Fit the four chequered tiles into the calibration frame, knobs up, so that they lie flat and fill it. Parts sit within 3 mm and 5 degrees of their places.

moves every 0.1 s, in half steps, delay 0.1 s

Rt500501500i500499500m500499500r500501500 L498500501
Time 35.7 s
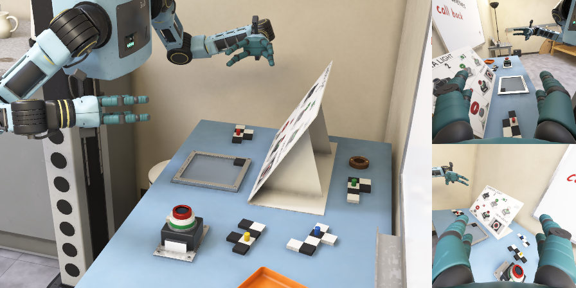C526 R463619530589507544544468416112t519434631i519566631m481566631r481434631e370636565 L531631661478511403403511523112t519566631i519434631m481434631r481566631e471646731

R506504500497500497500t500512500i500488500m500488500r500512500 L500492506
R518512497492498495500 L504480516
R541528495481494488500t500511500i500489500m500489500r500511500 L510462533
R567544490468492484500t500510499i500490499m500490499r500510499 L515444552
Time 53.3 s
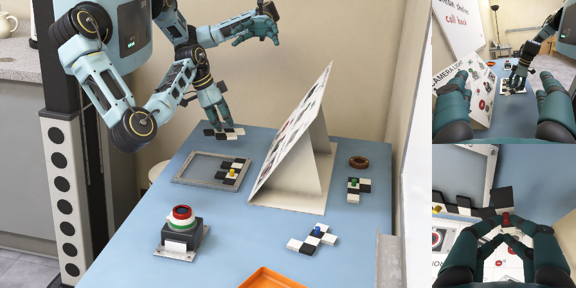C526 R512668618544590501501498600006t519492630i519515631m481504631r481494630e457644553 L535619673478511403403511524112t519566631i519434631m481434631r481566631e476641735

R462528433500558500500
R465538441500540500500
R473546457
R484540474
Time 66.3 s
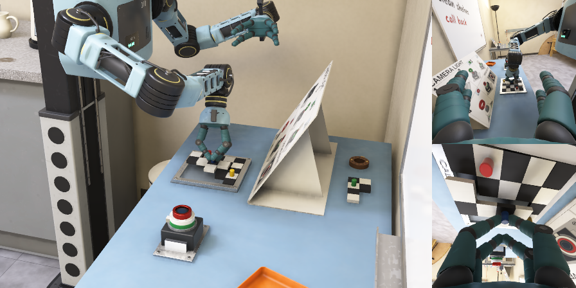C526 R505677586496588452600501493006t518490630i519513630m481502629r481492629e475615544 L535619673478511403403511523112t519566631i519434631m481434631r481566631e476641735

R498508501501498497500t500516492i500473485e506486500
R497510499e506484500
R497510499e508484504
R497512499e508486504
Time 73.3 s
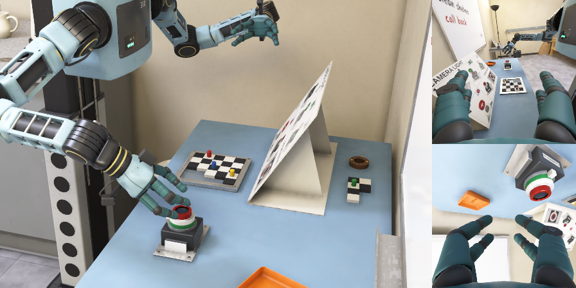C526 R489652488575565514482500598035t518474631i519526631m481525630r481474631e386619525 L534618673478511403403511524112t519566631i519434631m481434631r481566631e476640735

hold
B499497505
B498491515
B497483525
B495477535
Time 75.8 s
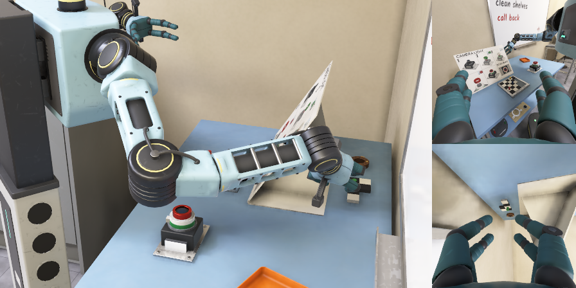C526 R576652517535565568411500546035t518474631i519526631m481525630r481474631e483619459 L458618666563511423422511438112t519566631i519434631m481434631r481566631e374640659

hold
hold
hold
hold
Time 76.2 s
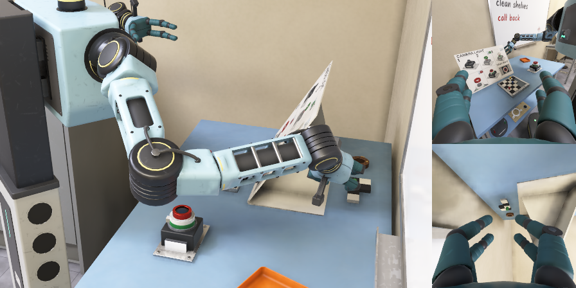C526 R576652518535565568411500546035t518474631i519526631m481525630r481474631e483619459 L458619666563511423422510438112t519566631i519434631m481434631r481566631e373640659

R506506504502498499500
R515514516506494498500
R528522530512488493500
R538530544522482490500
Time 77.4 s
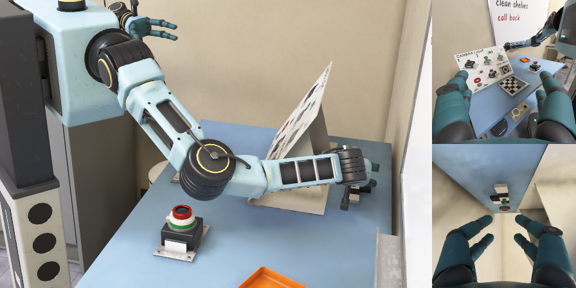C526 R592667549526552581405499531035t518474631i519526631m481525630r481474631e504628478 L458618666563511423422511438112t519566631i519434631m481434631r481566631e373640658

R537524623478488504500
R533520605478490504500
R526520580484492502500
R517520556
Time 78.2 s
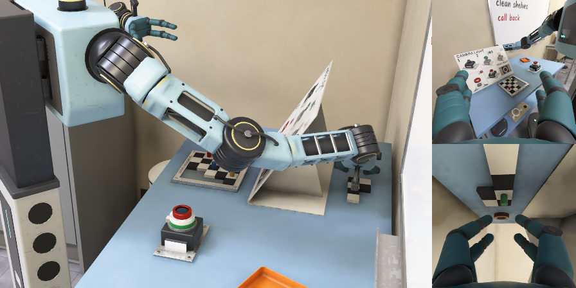C526 R600674574518564575403500523035t518474631i519526631m481525630r481474631e519628505 L458618666563511423422511438112t519566631i519434631m481434631r481566631e373640658

hold
R497518499t500504500i500496500m500496500r500504500
R497538499
R498546501i500496500r500504500
R498540501t500504500i500496500m500496500r500504500
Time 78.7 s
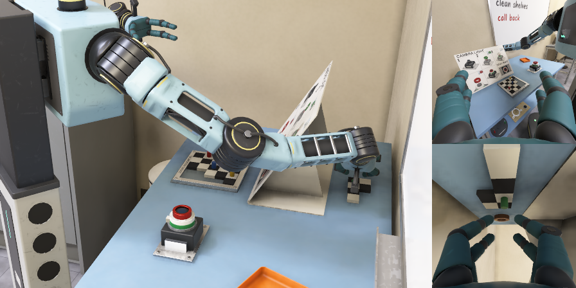C526 R600676574518564575403500523030t518477631i519524631m481523630r481476631e519628506 L458618666563511423422511438112t519566631i519434631m481434631r481566631e373640658

R497526499i500496500r500504500
Rt500504500i500496500m500496500r500504500
Rt500504500i500496500r500504500
Ri500496500m500497500r500504500
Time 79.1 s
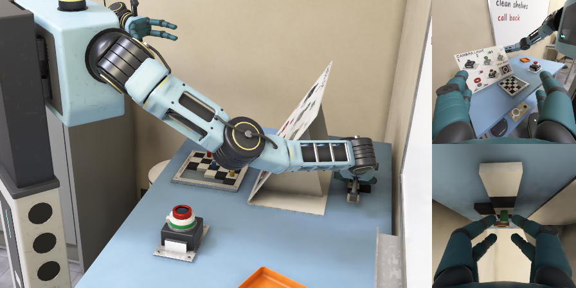C526 R600682574518564575403500523022t518481631i519519631m481519630r481480631e519629509 L458618666563511423422511438112t519566631i519434631m481434631r481566631e373640658

Rt500504501i500496501m500497501r500504501
Rt500504501i500496501m500497501r500504501
Rt500504500i500496500m500496500r500504500
Rt500505500i500494500m500495500r500506500
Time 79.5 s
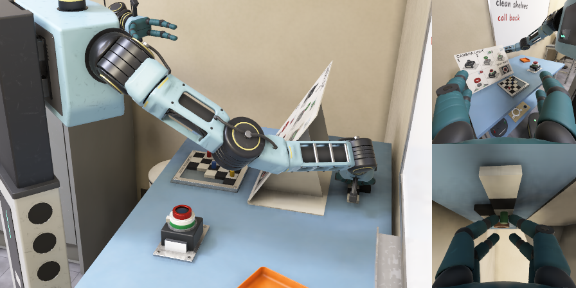C526 R600682574518564575403500523013t518485631i519515631m481516631r481484631e519629509 L458618666563511423422511438112t519566631i519434631m481434631r481566631e373640658

Rt500506500i500496500m500495500r500506500
Rt500501500i500499500m500495500r500505500
Rt500500499m500495500r500506500
Rm500495500r500506500
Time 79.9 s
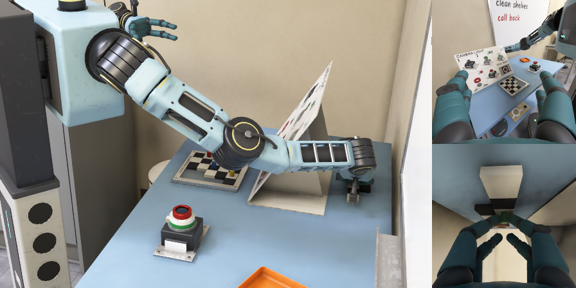C526 R600682574518564575403500523010t518488632i519514632m481511631r481490631e519629509 L458618666563511423422511438112t519566631i519434631m481434631r481566631e373640658

Rm500495500
Rt500504499i500493498m500497499r500504498
Rt500511496i500483493m500486493r500514492
R497490499t500517492i500473486m500477486r500523485
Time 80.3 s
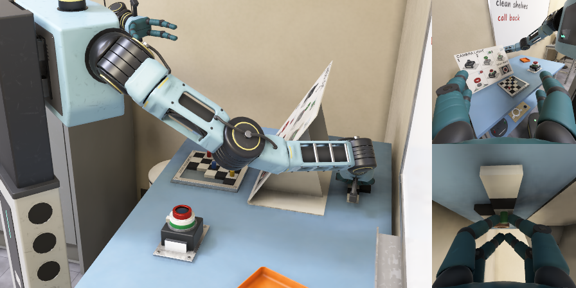C526 R600682574518564575403500523009t518487631i519513632m481508631r481494632e519629509 L458618666563511423422511438112t519566631i519434631m481434631r481566631e373640658

R497472497t500519490i500470483m500474483r500526482
R493450486500502500500t500519490
R481430462500504500500t500518491
R465426430500508500500
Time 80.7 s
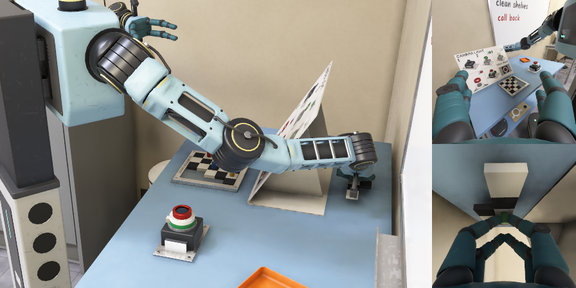C526 R599678573519564574403500524006t518490630i519512631m481506630r481496630e519629506 L458618666563511423422510438112t519566631i519434631m481434631r481566631e373640658

R447438394500510500500
R432454370e438468357
R427464357501498502500
R427468357501486502500
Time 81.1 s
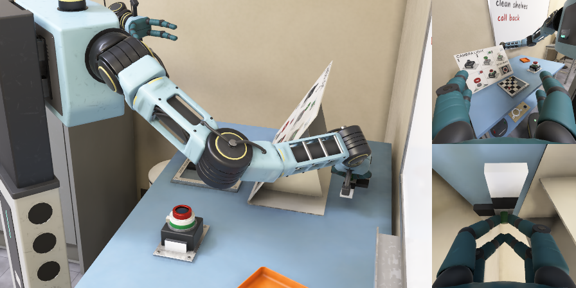C526 R592668556523565573405501530006t518490630i519512631m481506630r481496630e512626485 L458618666563511423422511438112t519566631i519434631m481434631r481566631e373640658

R428466360501474502500
R426464370500462500500e455448431
R419462381500454500500
R404466399502448499500
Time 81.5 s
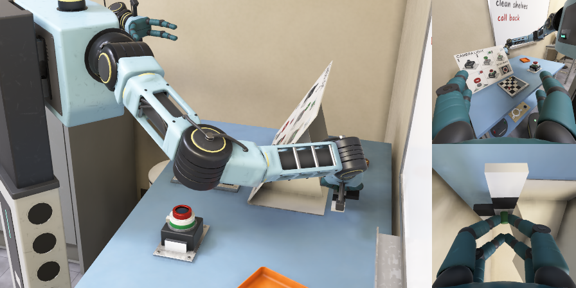C526 R580663533513565575401500517006t518490630i519512631m481506630r481496630e503616468 L458618666563511423422511438112t519566631i519434631m481434631r481566631e373640658

R388472423503444501500
R372480450501444502500
R362490475501444502500
R354498499501448502500
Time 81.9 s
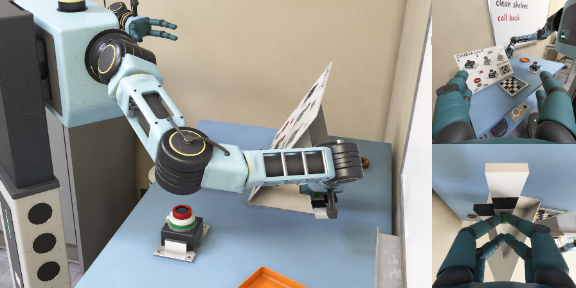C526 R563660522491565576401501488006t518490630i519512631m481506630r481496630e495615462 L458618666563511423422511438112t519566631i519434631m481434631r481566631e373641659

R351504519501450502500
R351508535501452502500
R353512547501454502500
R357514558501454502500
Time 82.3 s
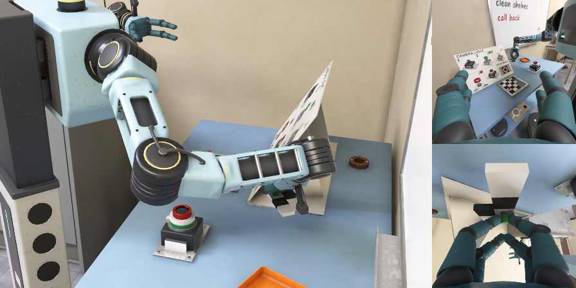C526 R539660525472565571407500462006t518490630i519512631m481506630r481496630e484619459 L458618666563511423422511438112t519566631i519434631m481434631r481566631e373641659

R361516567501454502500
R369516577501454502500
R376516585503452501500
R391514590503454501500
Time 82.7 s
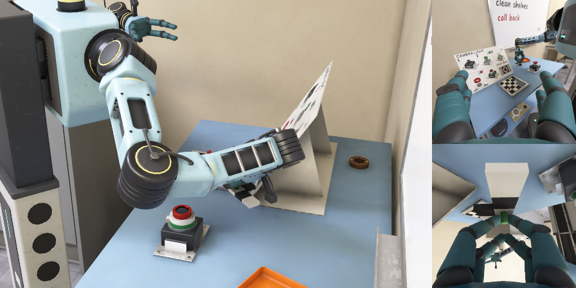C526 R517663536455565561419499441006t518490630i519512631m481506630r481496630e480620458 L458618666563511423422511438112t519566631i519434631m481434631r481566631e373641659

R408512590503456501500
R428510581503460501500
R446510567500468500500
R462508557500472500500
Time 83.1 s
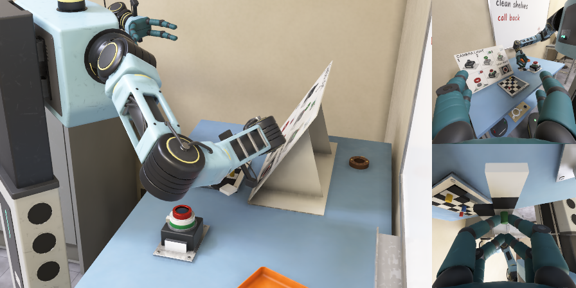C526 R502666550440564548437499423006t518490630i519512631m481506630r481496630e490618461 L458618666563511423422511438112t519566631i519434631m481434631r481566631e373641659

R470508556500474500500
R474508567502470499500t500517492i500470482
R475512588502462499500
R479516602502458499500
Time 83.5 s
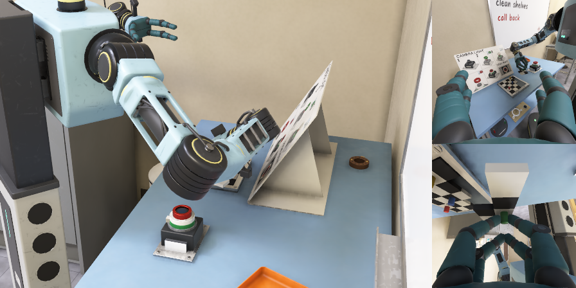C526 R497667560433564538450499414006t518489630i519512631m481506630r481496630e499622468 L458618666563511423422511438112t519566631i519434631m481434631r481566631e373641659

R481524608501458497500
R482532594501466497500
R487540567501478497500
R491538538501488497500
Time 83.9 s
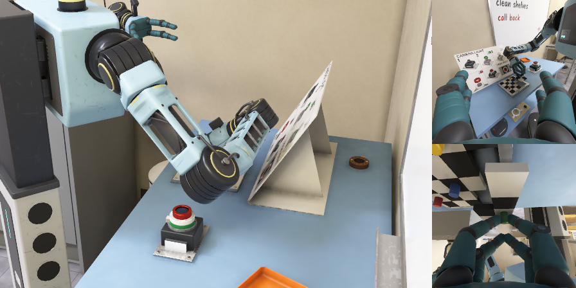C526 R494672576426563523470499405006t518489630i519512631m481506630r481496630e505637490 L458619667563511423422510438112t519566631i519434631m481434631r481566631e373641659

hold
R498512505
R500504500
hold
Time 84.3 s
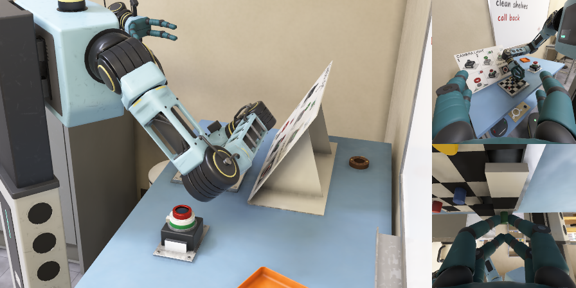C526 R493676579426564520473500404006t518489630i519512631m481506630r481496630e506641496 L458618666563511423422511438112t519566631i519434631m481434631r481566631e373641658

hold
hold
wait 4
R498502494495494498500
R497504493492488496500
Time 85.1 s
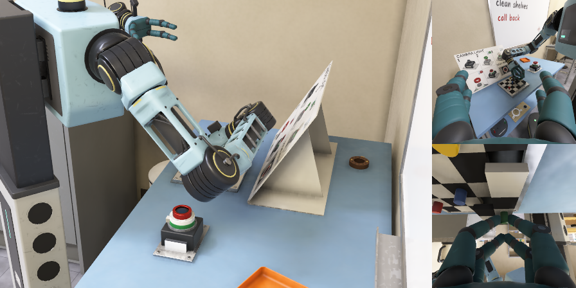C526 R493676579426564521473500404006t518489630i519512631m481506630r481496630e506641496 L458618666563511423422511438112t519566631i519434631m481434631r481566631e373641658

R497504493492488496500
hold
hold
hold
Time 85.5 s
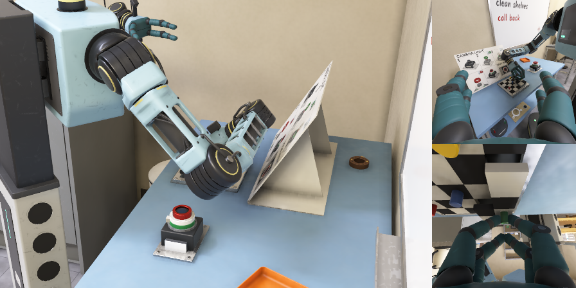C526 R493677578426566514478497402006t518489630i519512631m481506630r481496630e507641498 L458619667563511423422511438112t519566631i519434631m481434631r481566631e373641658

hold
R499500498
R497504499
R497506499501498502500
R497510499
R497510499
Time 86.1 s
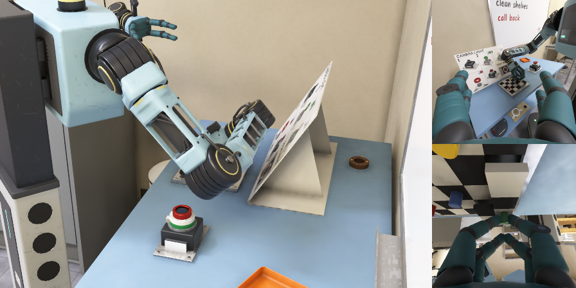C526 R492677578426566514479497402006t518489630i519512631m481506630r481496630e507641499 L458618666563511423422511438112t519566631i519434631m481434631r481566631e373641658

R499512498
R499512498
R499512498
R499512498
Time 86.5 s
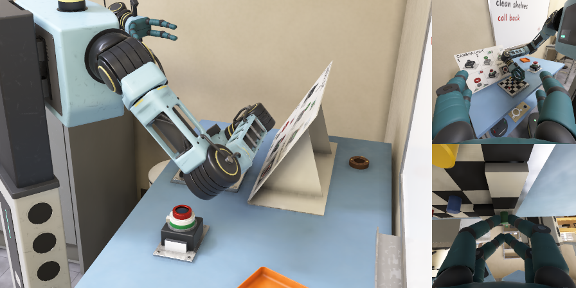C526 R492679578425565513480497402006t518489630i519512631m481506630r481496630e506641499 L458618666563511423422511438112t519566631i519434631m481434631r481566631e373641658

R499512498
hold
hold
R499502498
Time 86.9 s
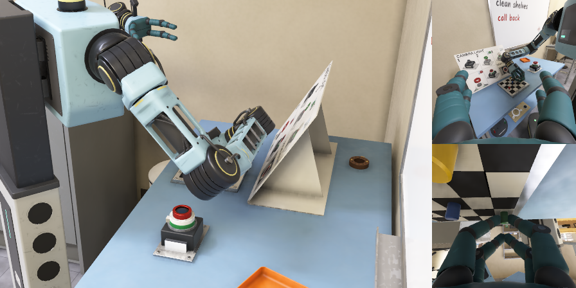C526 R492681578425565513480497402006t518489630i519512631m481506630r481496630e506642499 L458618666563511423422511438112t519566631i519434631m481434631r481566631e373641658

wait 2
R499500498t500509497i500483492m500486493r500513493
R499498498t501500500i500499500m500501500r500501500
R497496499t500498500i500502500m500502500r500498500
R497492499t500496500i500504500m500504500r500496500
R499478496t500489500i500510499m500512500r500485500
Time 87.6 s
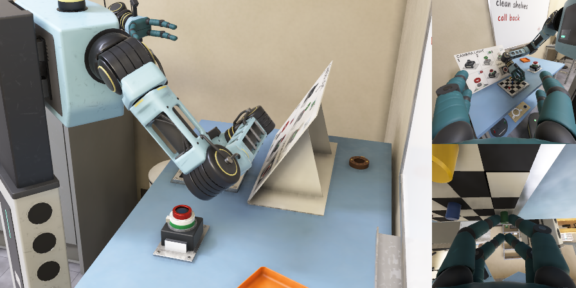C526 R492681578425565513480497402010t519487631i519514632m481509631r481494631e506641499 L458619666563511423422511438112t519566631i519434631m481434631r481566631e373641658

R500456489t500483500i500515499m500516500r500481500
R504422471t500489500i500511499m500515500
R506394447t500495500i500505500r500490500
R508376420r500495500e510448430
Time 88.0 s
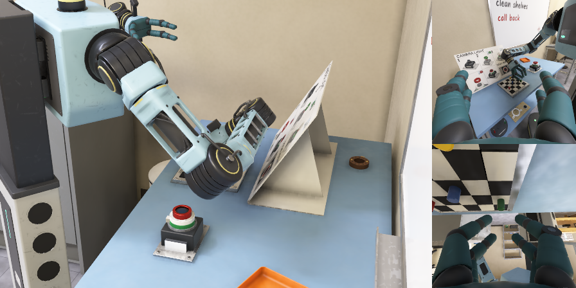C526 R493673576426566514479497402037t519473631i519526631m481523631r481477631e507640497 L458619667563511423422511438112t519566631i519434631m481434631r481566631e373641658

R510372400
R510382391
R510396396
R508418414
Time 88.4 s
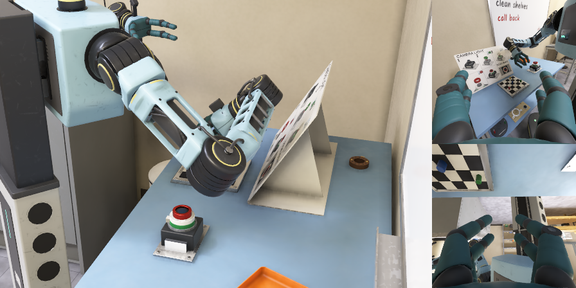C526 R495653561426566515478497402036t519474631i519526631m481526631r481474631e509630484 L458618666563511423422511438112t519566631i519434631m481434631r481566631e373640658

R506440436
R502464461
hold
hold
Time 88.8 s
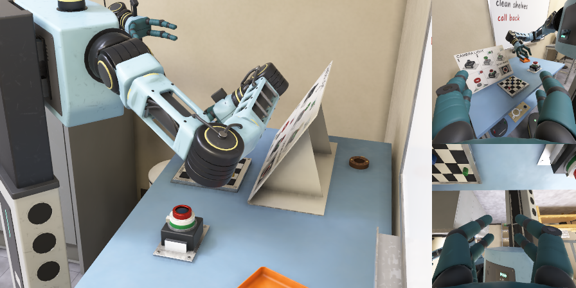C526 R496644551426566514479497402036t519474631i519526631m481526631r481474631e508618474 L458618666563511423422511438112t519566631i519434631m481434631r481566631e373640658

hold
hold
hold
hold
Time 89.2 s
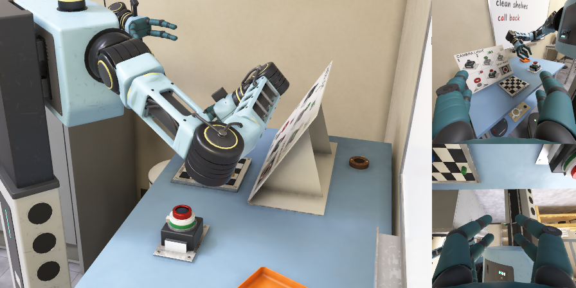C526 R496644551425565513480497402036t519474631i519526631m481526631r481474631e508617473 L458618666563511423422511438112t519566631i519434631m481434631r481566631e373640658

hold
hold
hold
hold
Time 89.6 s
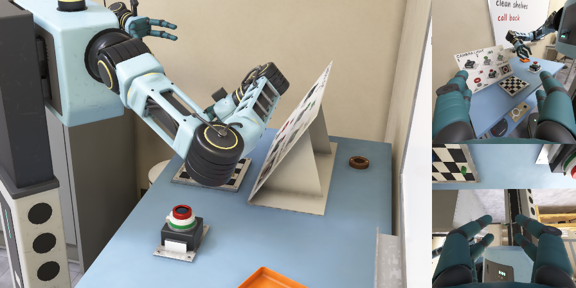C526 R496644551425565513480497402036t519474631i519526631m481526631r481474631e508617473 L458618666563511423422511438112t519566631i519434631m481434631r481566631e373640658

done
